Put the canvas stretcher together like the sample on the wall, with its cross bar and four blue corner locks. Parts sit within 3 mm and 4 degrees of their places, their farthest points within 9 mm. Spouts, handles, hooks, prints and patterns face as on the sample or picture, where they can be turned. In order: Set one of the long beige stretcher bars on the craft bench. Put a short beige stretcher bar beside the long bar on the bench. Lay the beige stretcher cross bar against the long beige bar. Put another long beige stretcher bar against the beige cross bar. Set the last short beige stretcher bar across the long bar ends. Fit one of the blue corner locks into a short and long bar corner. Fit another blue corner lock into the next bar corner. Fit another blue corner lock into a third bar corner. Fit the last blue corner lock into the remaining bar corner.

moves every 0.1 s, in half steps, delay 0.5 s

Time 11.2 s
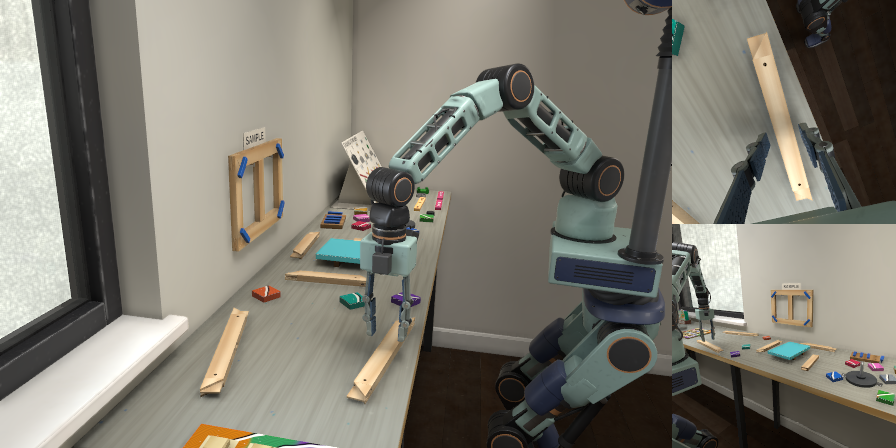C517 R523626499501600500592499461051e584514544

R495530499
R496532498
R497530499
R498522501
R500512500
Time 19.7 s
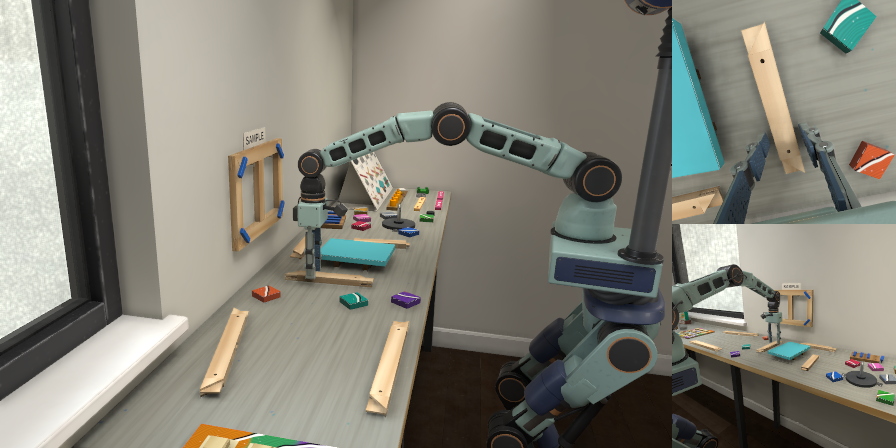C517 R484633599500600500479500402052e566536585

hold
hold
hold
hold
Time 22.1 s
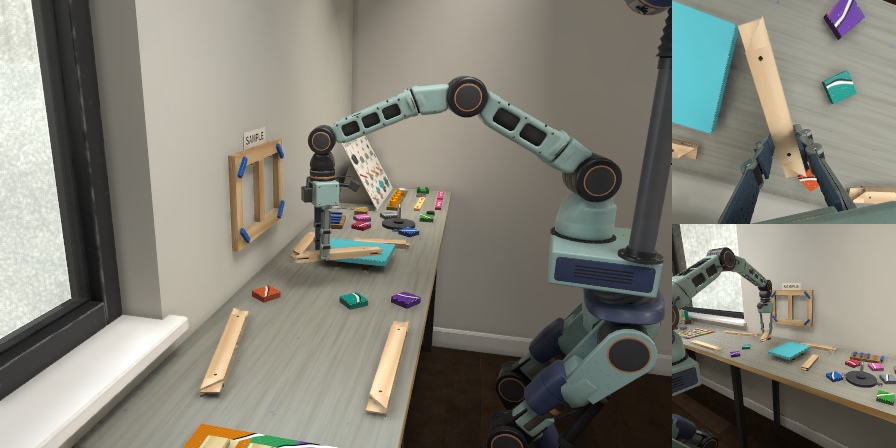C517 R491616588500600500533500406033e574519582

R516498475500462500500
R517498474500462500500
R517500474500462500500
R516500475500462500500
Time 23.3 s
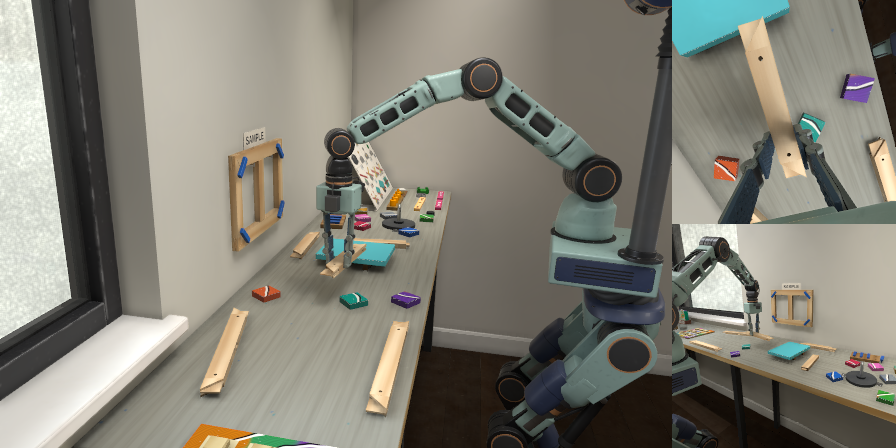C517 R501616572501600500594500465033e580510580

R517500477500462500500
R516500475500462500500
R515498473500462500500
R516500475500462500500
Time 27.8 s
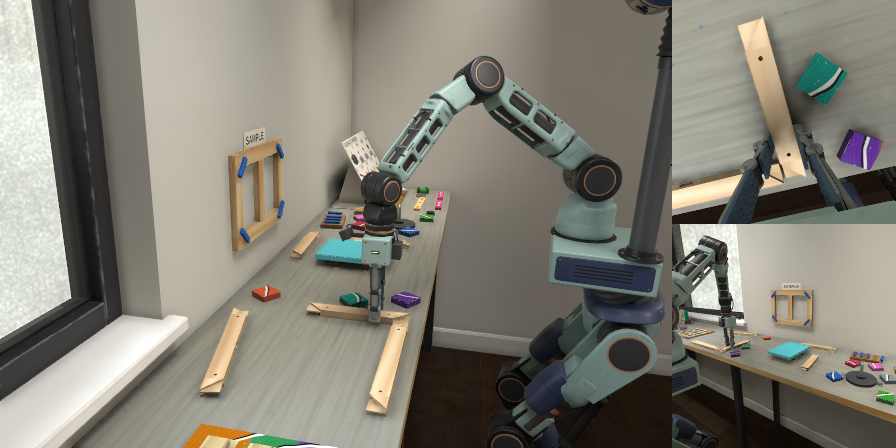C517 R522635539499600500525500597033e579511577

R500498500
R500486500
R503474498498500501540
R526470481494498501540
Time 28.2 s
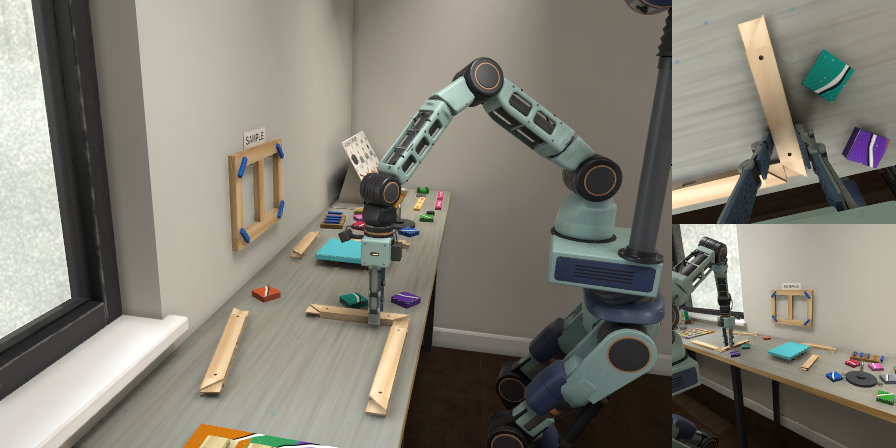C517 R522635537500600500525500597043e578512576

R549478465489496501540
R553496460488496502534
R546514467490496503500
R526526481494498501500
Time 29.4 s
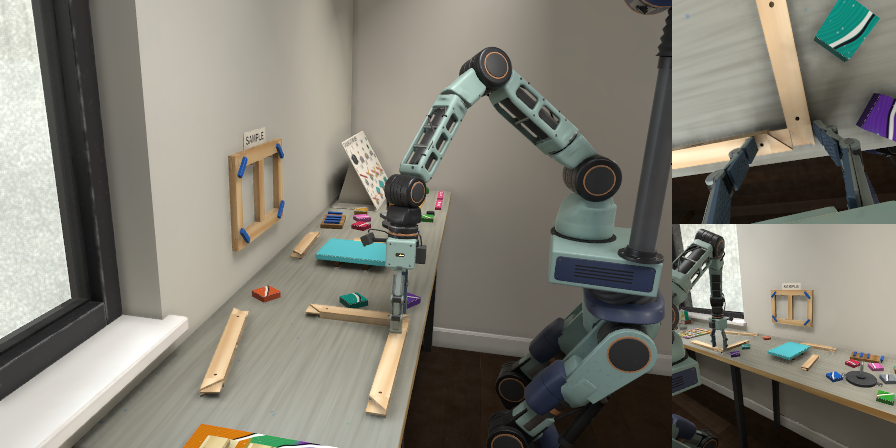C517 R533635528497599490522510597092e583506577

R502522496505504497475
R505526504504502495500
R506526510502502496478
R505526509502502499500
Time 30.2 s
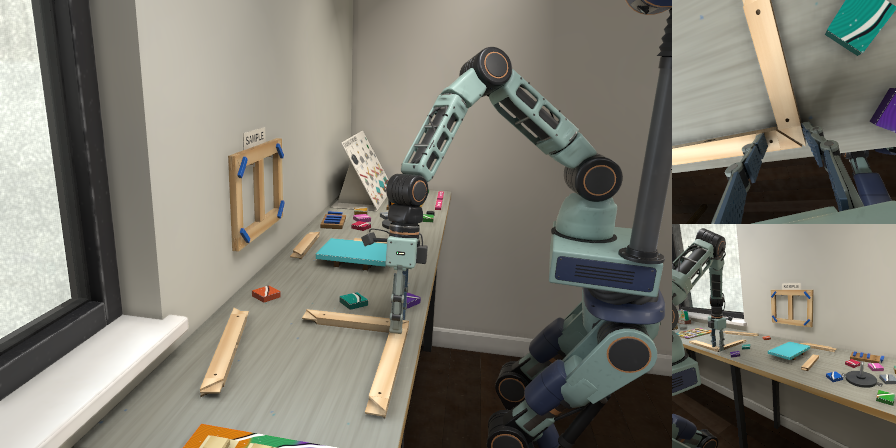C517 R532634525495599483523517596059e583506579

R502528503
R502526503507498496493
R502522503
R502520503
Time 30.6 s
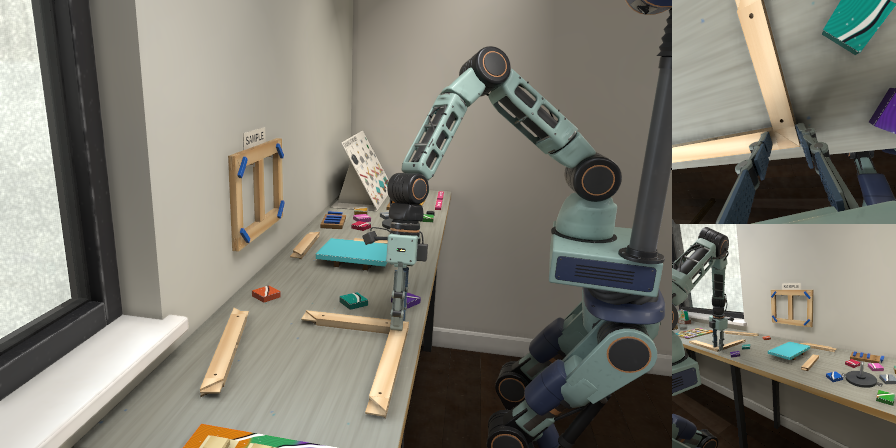C517 R533634526494598479524522595042e583506583

R502516503509500495519
R502502508e503496482
R501488511
R499476503504498500500
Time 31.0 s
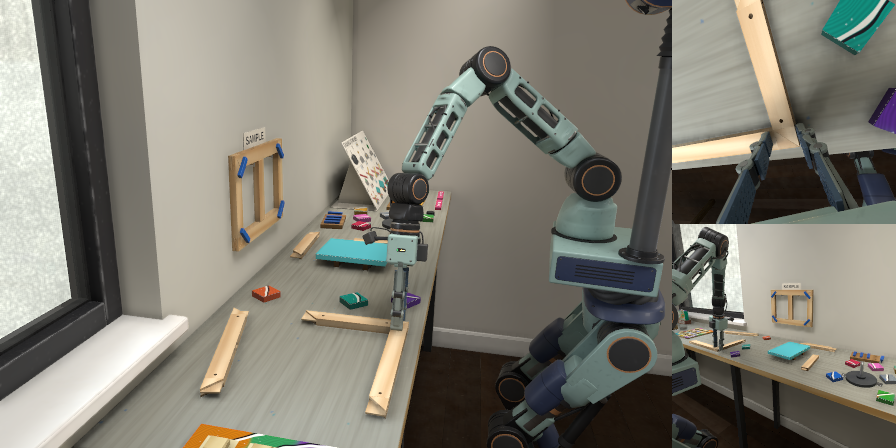C517 R533634526494598479524521595041e584506583

R499472498
R499474494
R499478494
R498486497
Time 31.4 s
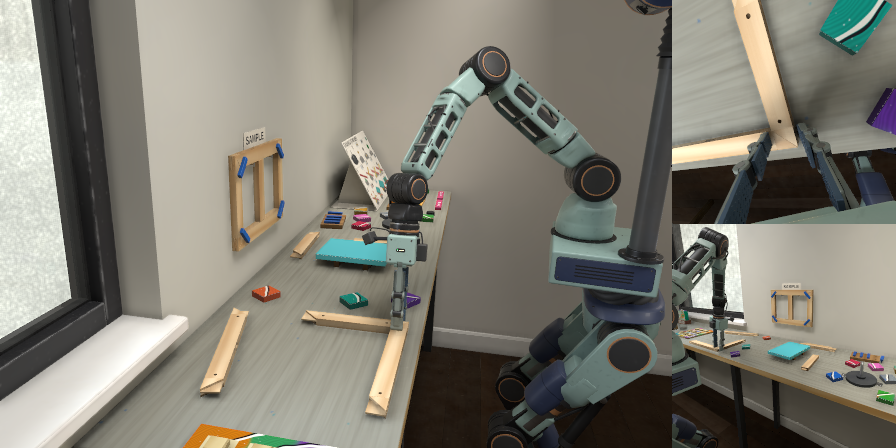C517 R533634527496598481524519595052e584506582

hold
R500500500
hold
hold
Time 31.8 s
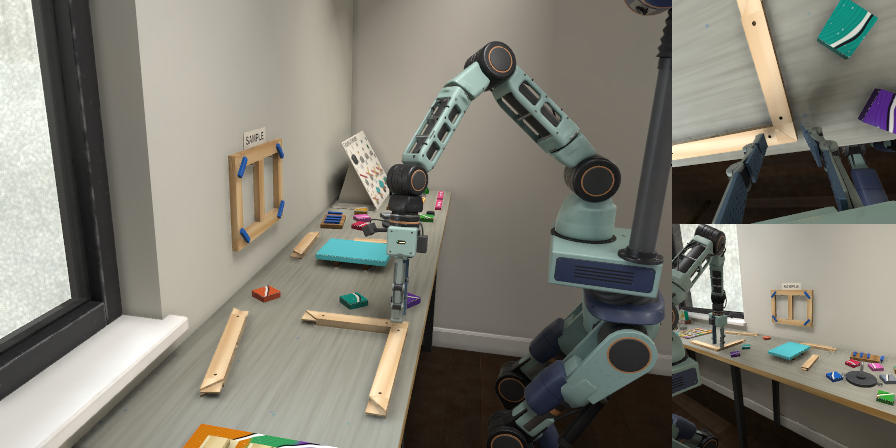C517 R533629527496598483523518596059e587503582

R500488500
R501474502500502500492
R501458513499510498500
R502454529500518496500
R505468545500524496500
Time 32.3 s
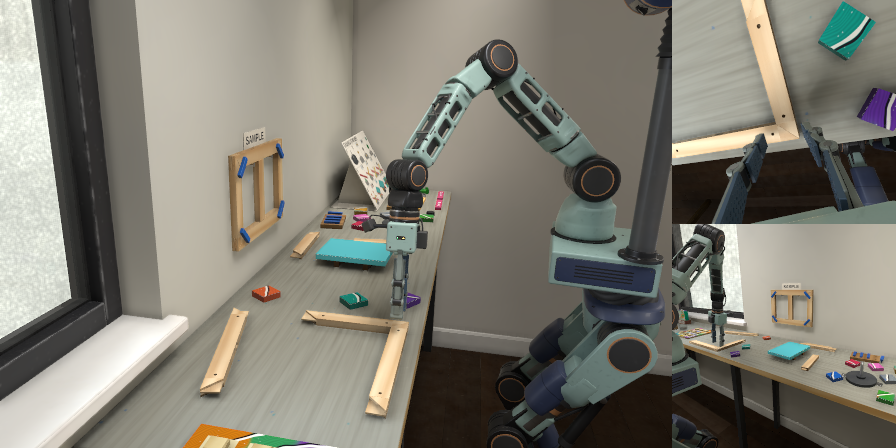C517 R533627526496598483523518596059e587502581

R506488554501530495500
R504498560500534493500
R504502560500536493500
R504502560500536493500
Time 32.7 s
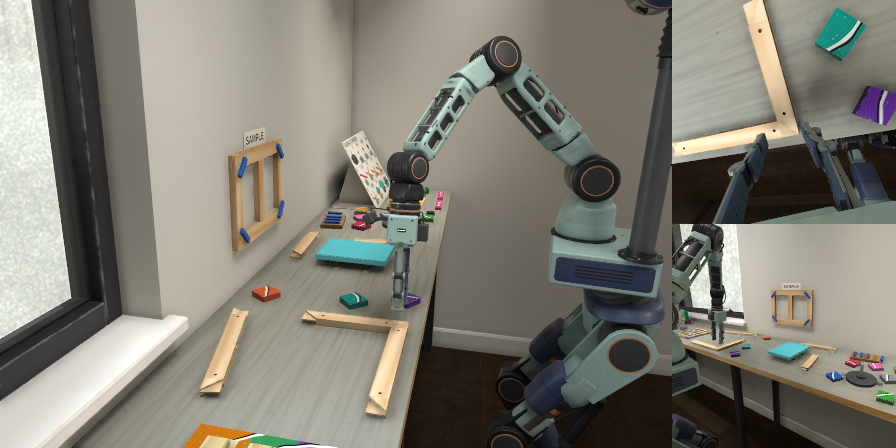C517 R533621527495598483526518595052e590499583

R506500559500536493500
R506500559503534494500
R504500560503534494500
R506500559501534495500
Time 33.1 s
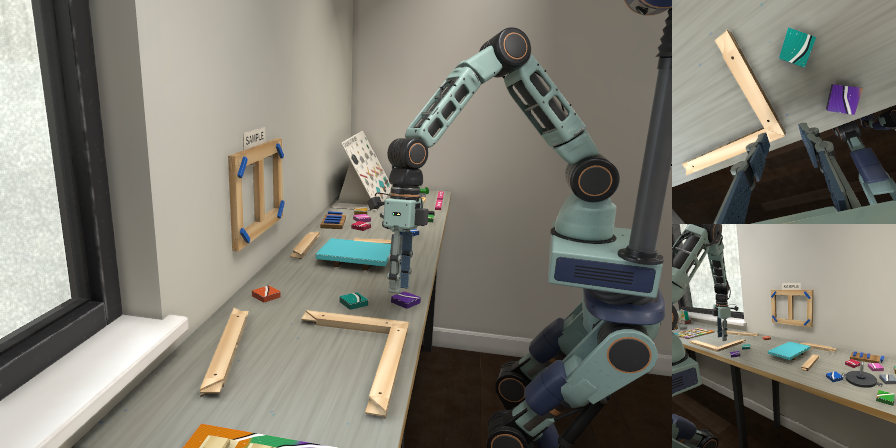C517 R534617538496599484547516587051e596495586

R506502559501536495500
R505500562501536495500
R504500560501534495500
R505502562501534495500
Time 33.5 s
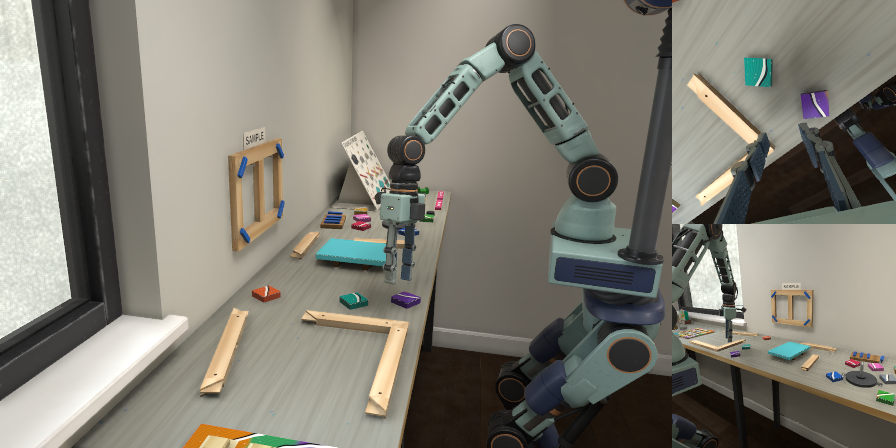C517 R535617551496599485569513571051e600493589

R506502559501536495500
R506500559501536495500
R506500559501534495500
R506500559501534495500
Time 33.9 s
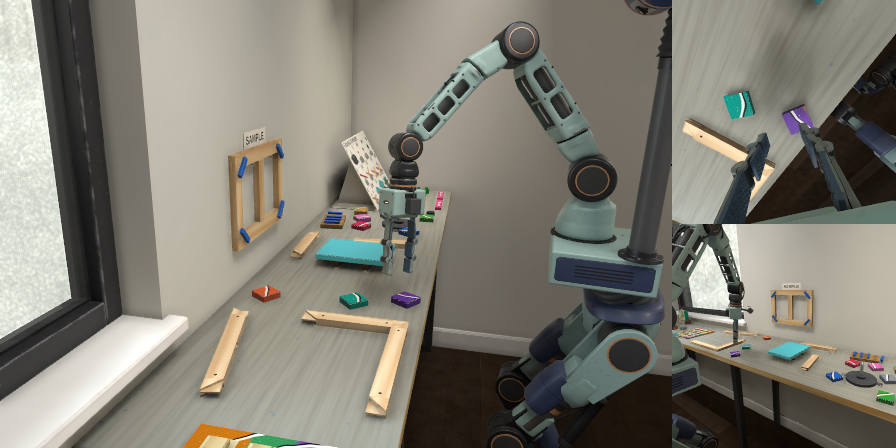C517 R537617564497599487586510550051e603491592

R506500559501536495500
R505500562502536496500
R505500562502536496500
R504500560502534496500
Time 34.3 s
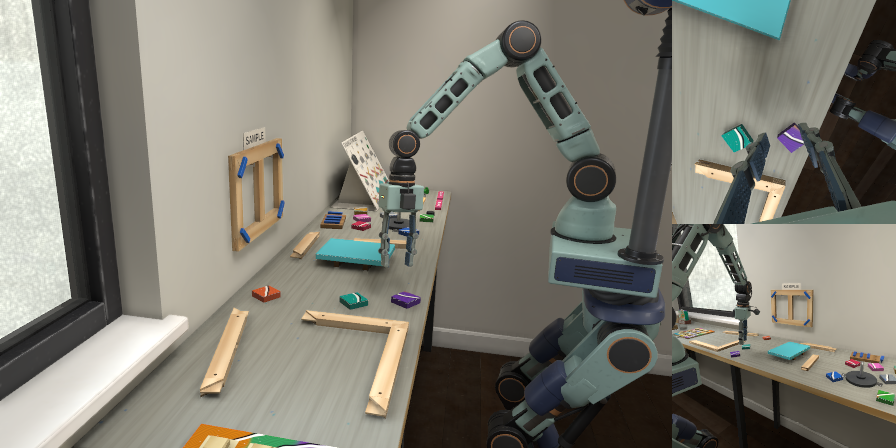C517 R538617577497599488596506526051e605490594

R504502560502534496500
R506502559502536496500
R508500558502536496500
R506500559502534496500
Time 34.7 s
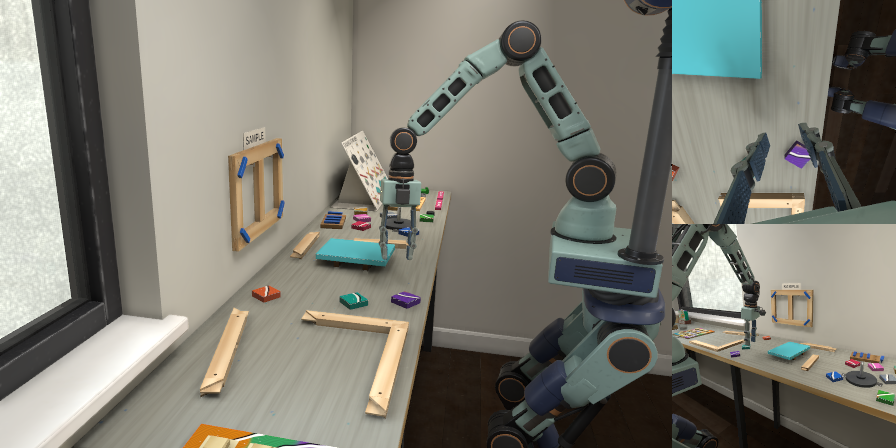C517 R539617590498599490600502499051e606490596

R504500560501536497500
R504500560501536497500
R507500561502534496500
R506502559502534496500
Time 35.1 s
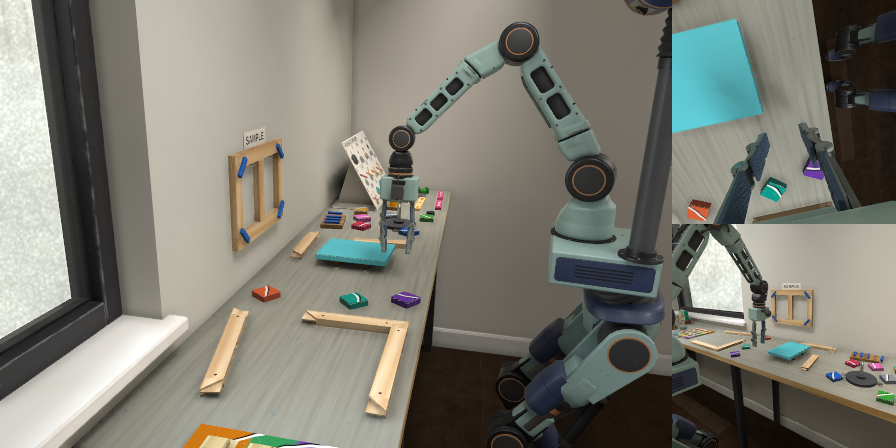C517 R540617603498600492596500473051e607490598

R506502559502536496500
R505500562502536496500
R506500559502536499500
R506500559502536499500
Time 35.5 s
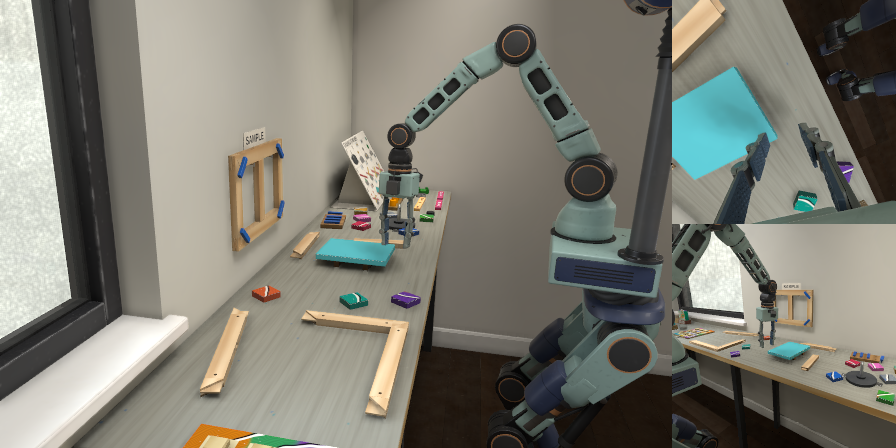C517 R542617616498600493585498448051e607491601

R506500559503536498500e488510507
R504500560503534498500e486510508
R506500559502534499500
R507502561501536497500
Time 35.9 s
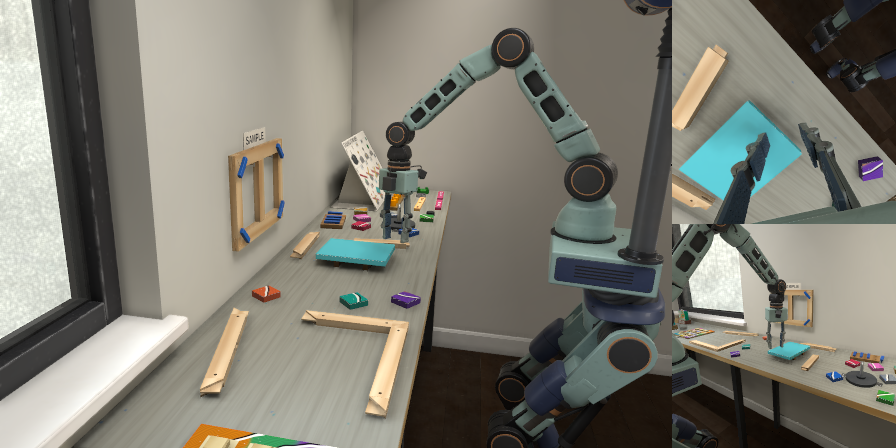C517 R543617629499600495569497427051e606493604

R506502559503536498500
R504500560503536498500
R506500559502534499500
R506500559502534499500
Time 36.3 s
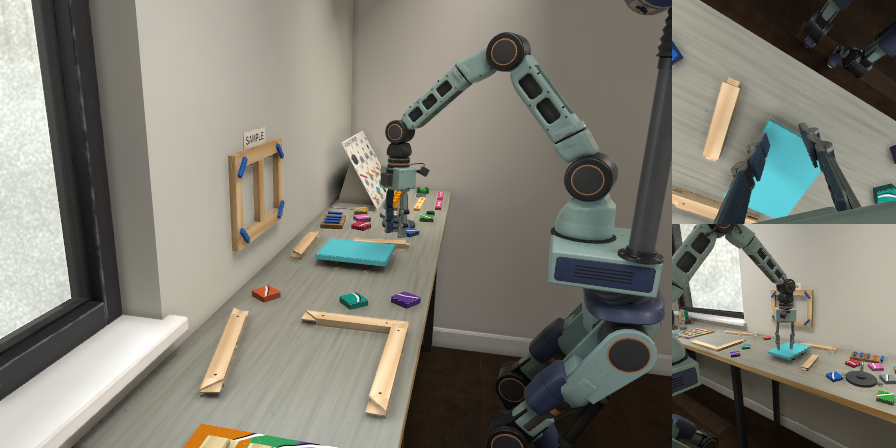C517 R544617641499600497547497412051e604495606

R506504559503536498500
R505512553503532501500
R505522545503526501500
R502516529502516499500
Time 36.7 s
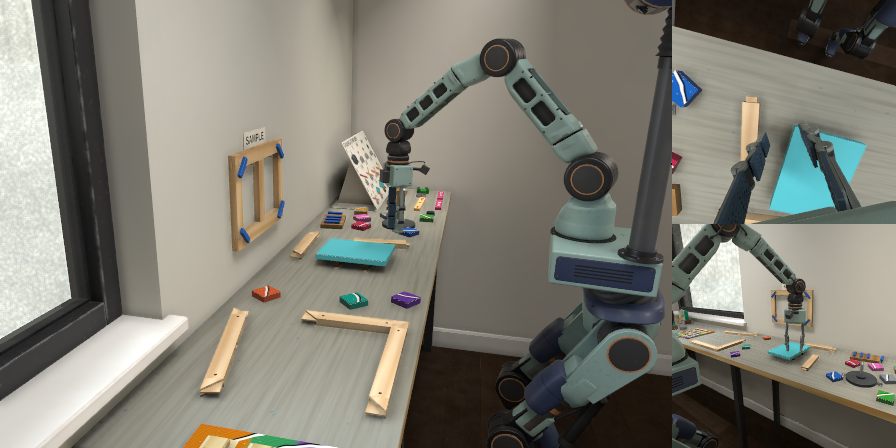C517 R546617654500600498521498402051e602498610

hold
hold
hold
R500514500
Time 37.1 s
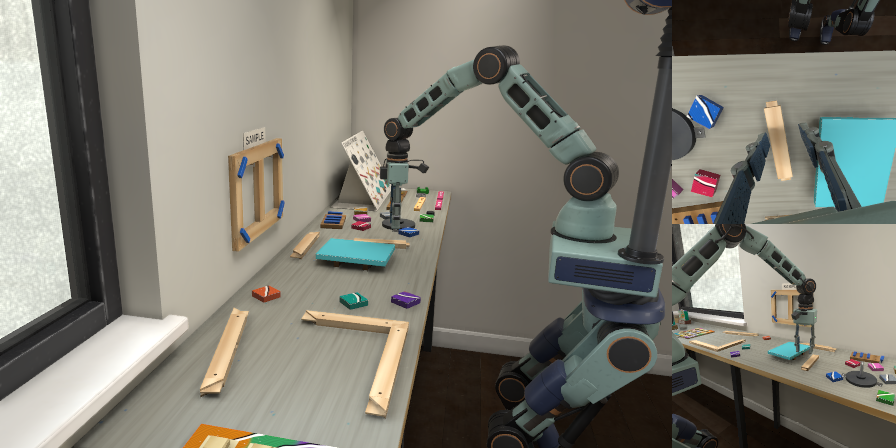C517 R547618667500600499496499400051e599502615

R500524500
R500518500
hold
hold
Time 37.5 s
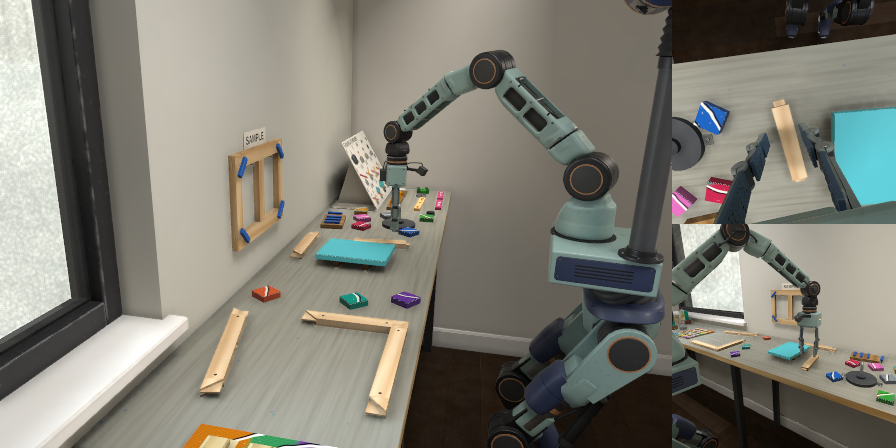C517 R547620670500600500488500401051e598505616

hold
R501514497
R502528496
R502540496500502500500
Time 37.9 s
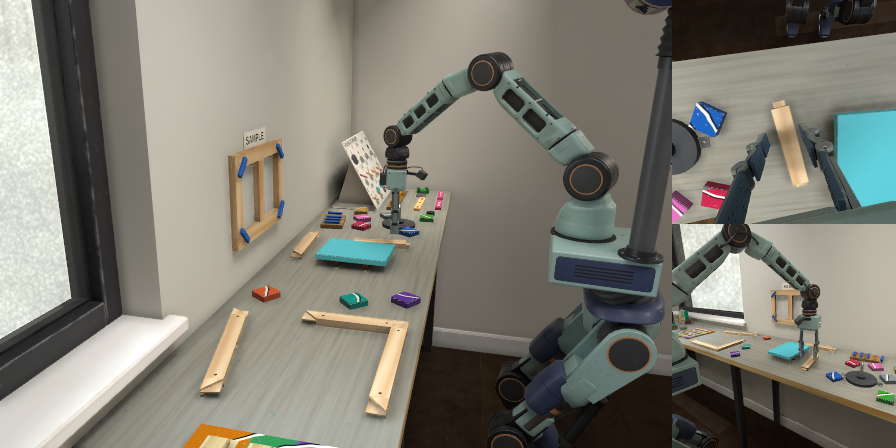C517 R547624670500600500489500401051e597506617

R502542499
R502538499
R502530499
R500514500
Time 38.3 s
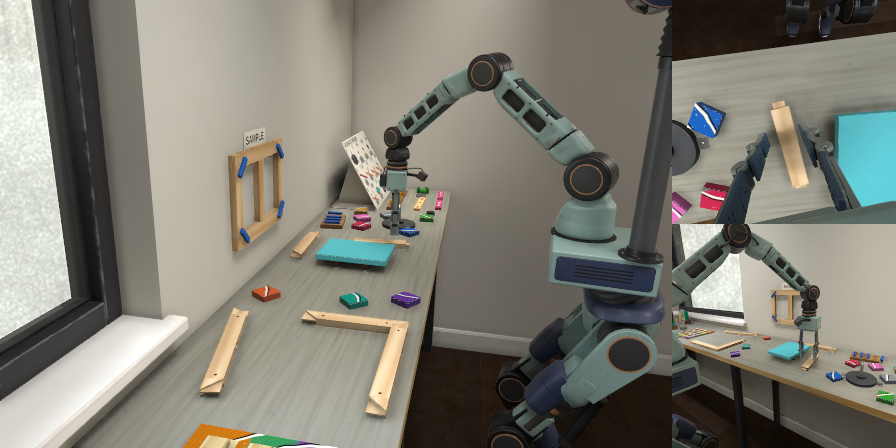C517 R547625670500600500489500401051e597506617

R500504500
hold
R500500500500500500473
hold
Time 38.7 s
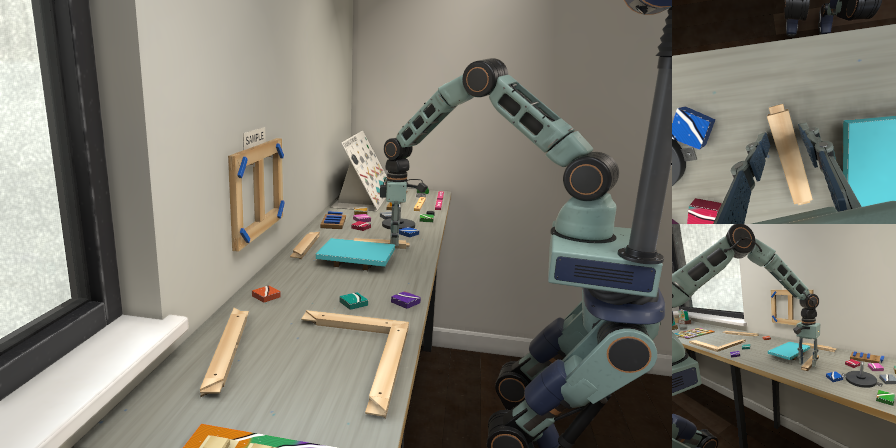C517 R548634670500600500488500401051e595510619

hold
hold
hold
hold
hold
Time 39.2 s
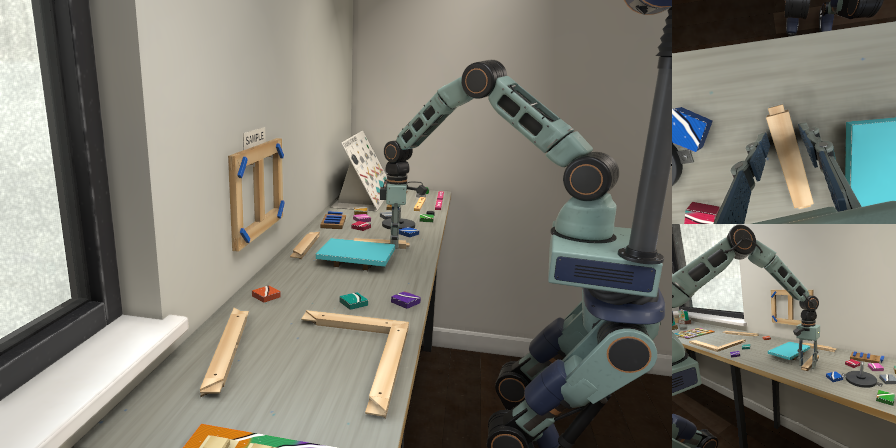C517 R548635670500600500488500401049e594511620

hold
hold
hold
R500488500
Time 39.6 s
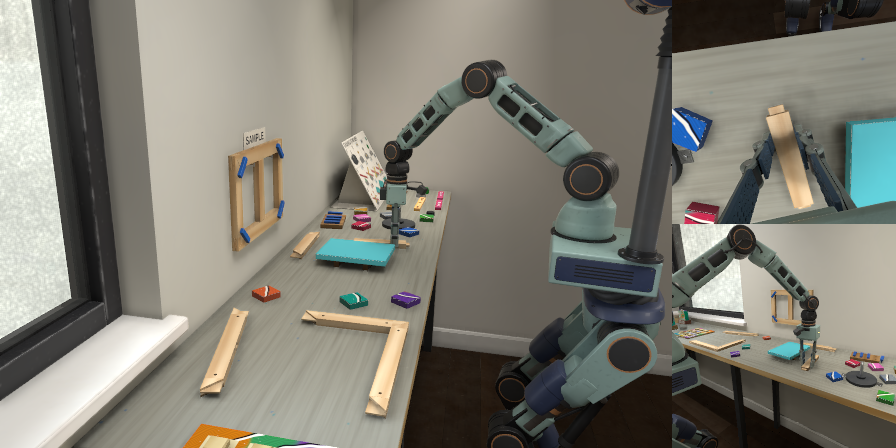C517 R548635670500600500488500401033e594511620

R500470500
R501442497
R499424491
R500426463
R500440431500502500500
R499466406500504500500
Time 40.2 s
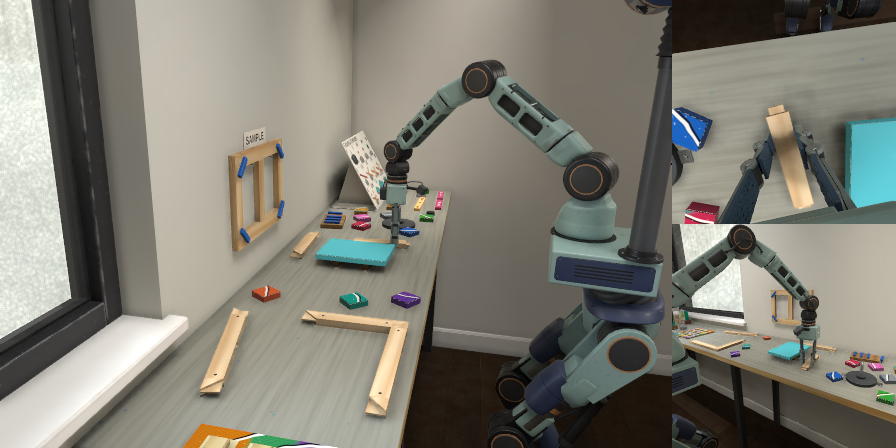C517 R548634670500600500488500401033e595510619

R500488396499504498500
R500500392499504498500
R500500392
R499500394498504501500
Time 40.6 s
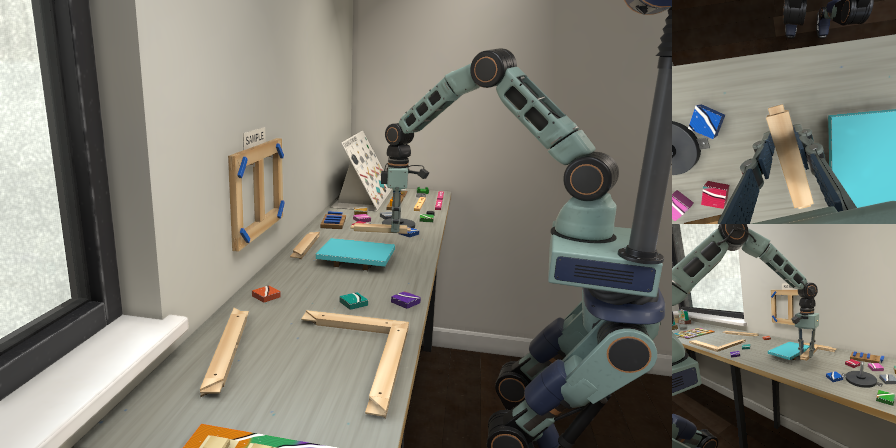C517 R548620666500600500488500401033e599502614

R499500394497504499500
R501500393499504498500
R500498392499504498500
R500498392498504501500
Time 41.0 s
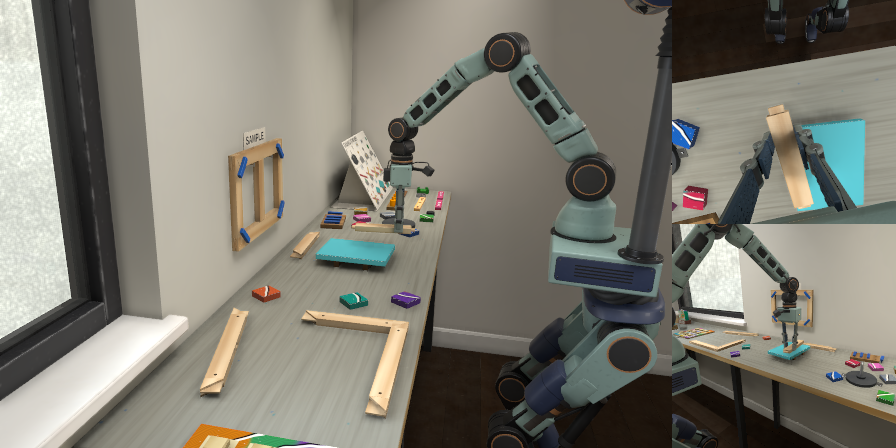C517 R548616645500600501485501401033e603493601

R500500392498504501500
R499500394500504500500
R501500393499504498500
R501500393
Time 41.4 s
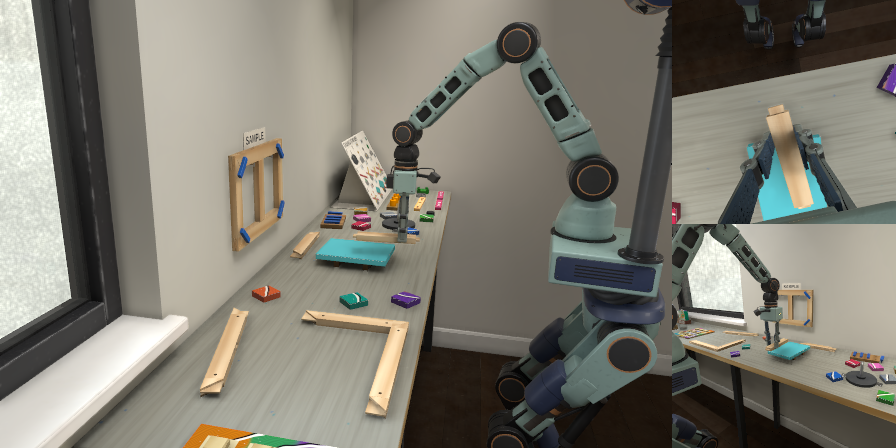C517 R548616619500600501481501402033e607488588

R501500393498504501500
R501500401
R500498412500502500500
R500498436499502498500
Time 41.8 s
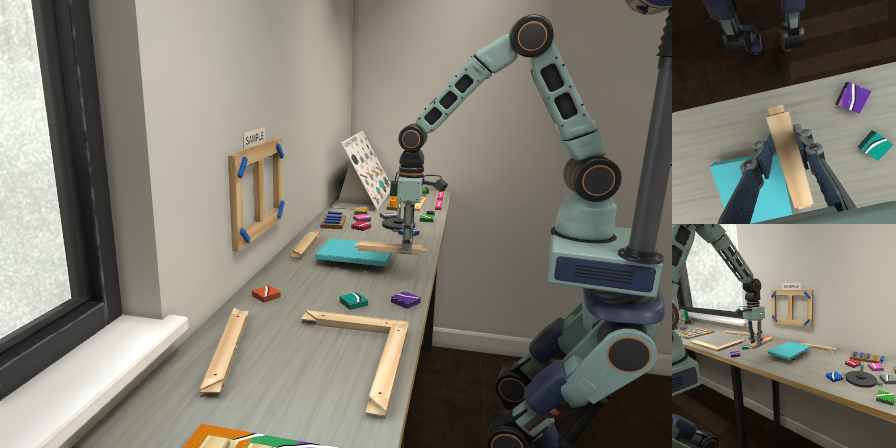C517 R548616598500600501479501402033e609486581

R499500462
R499500482
hold
hold
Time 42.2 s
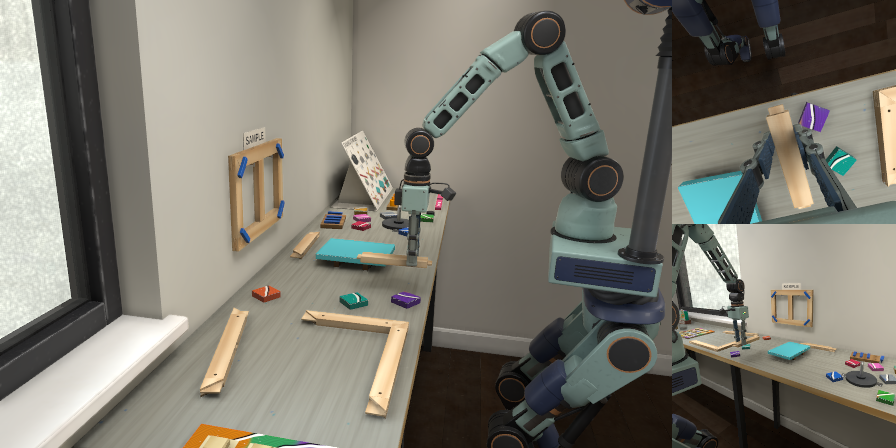C517 R548616576500600501476500403033e610485573

hold
hold
hold
B500502500
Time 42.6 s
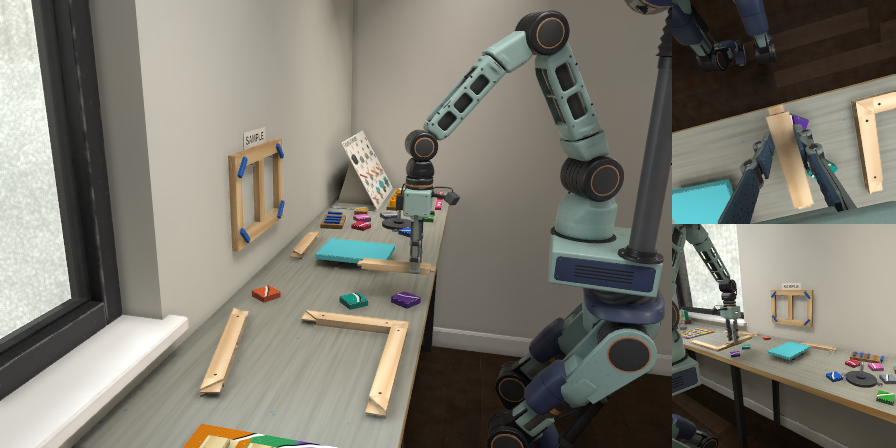C517 R547616566500600500475500403033e610485569

B501505500
B501510500
B502514500
B502517500
B503520500
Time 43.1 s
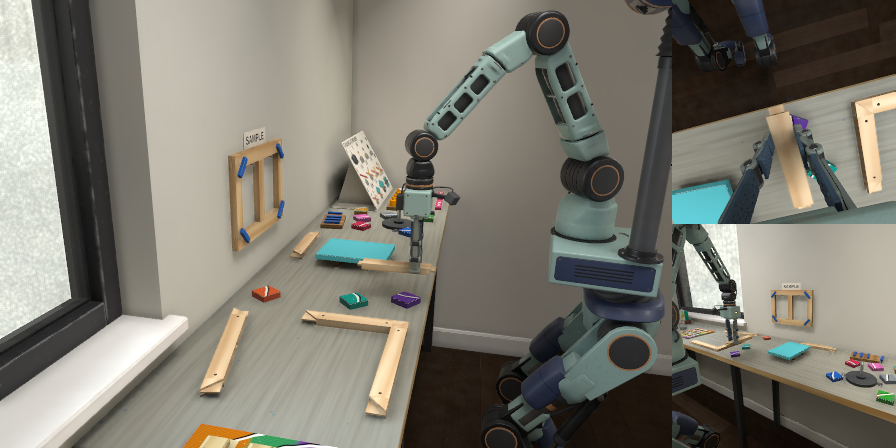C517 R547616566500600500475500403033e610485570

B503524500
B504527499
B504530499
B505532500
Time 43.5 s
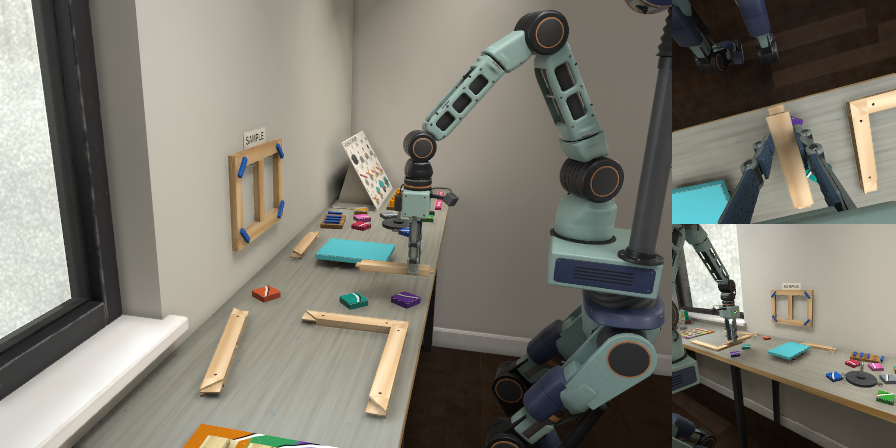C517 R546616563500600500475500403033e608485566

B505534500
B505536500
B505537499
B505538499
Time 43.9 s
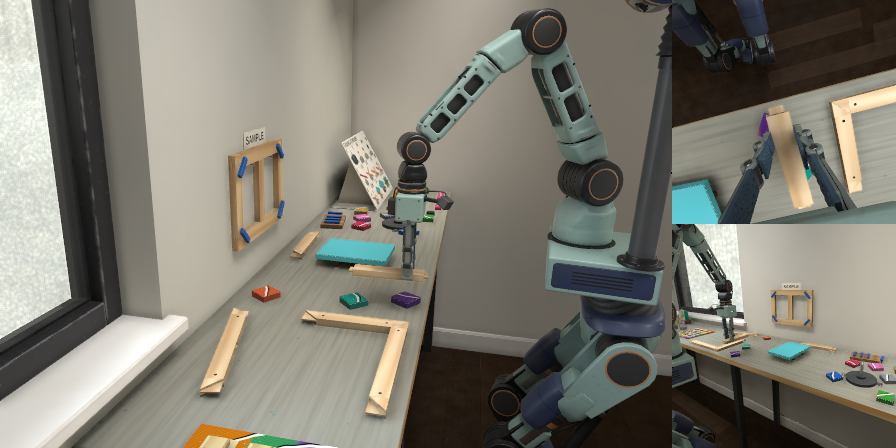C517 R541616554500600500475500403033e603485558

B505539500
B505539500
B505538500
B505537499
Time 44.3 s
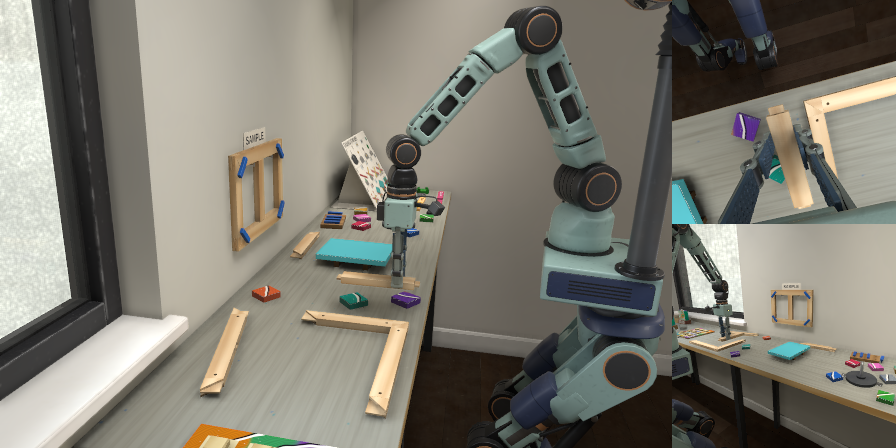C517 R533616541500600500475500403033e596485545

B505537499
B505535500
B505533500
B504532500
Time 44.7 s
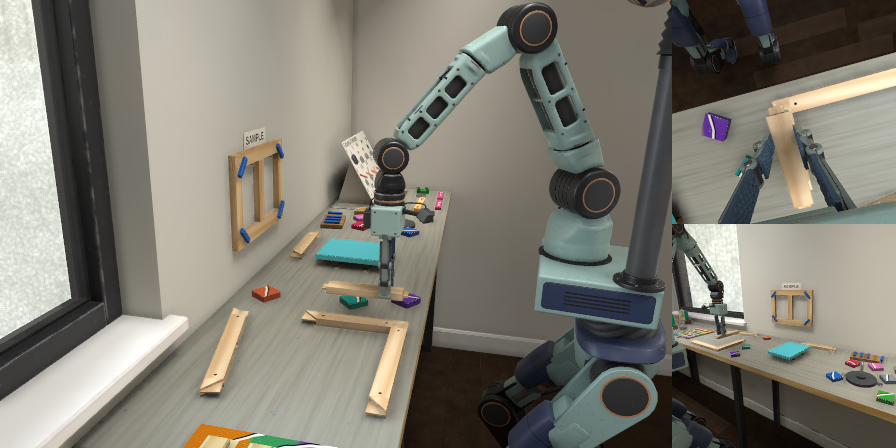C517 R525616527500600500475500403033e587485530

B504529500
B504526500
R500500500 B503523499
B502520499
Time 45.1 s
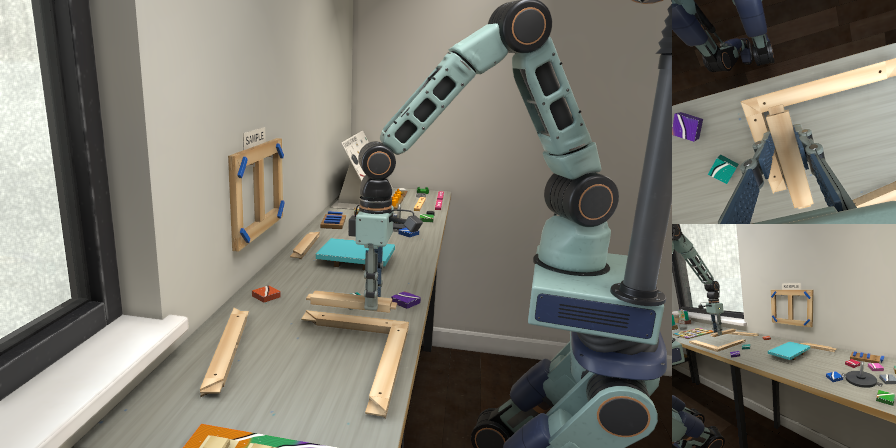C517 R517616513501600500475500403033e580485516

B502517500
B502512500
B501508500
B501505500
